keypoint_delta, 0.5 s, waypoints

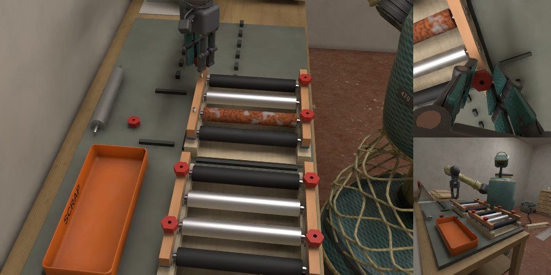R -19 657 973, -1 100 -1, -73 0 68, 27. Base. Camera 814, 0 69 73, 100 0 0

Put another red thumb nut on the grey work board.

R397485590471501511529501487 B500500500
